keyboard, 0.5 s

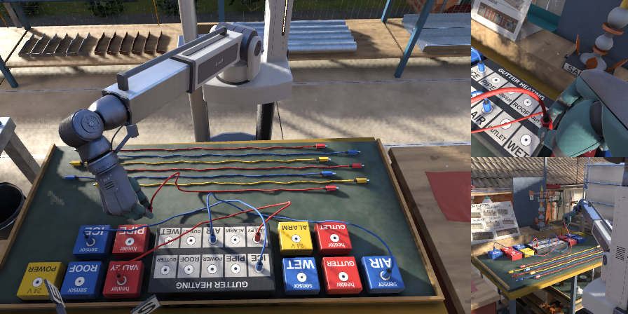R -203 665 399, 37 92 11, 24 2 -97, 0, tips 13 40 121, 16 61 122, 7 33 70, -8 28 63, -17 31 56. Base. Camera 849, 0 77 64, 100 0 0

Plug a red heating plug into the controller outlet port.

> d44 f66 s16 i3 q2 l11
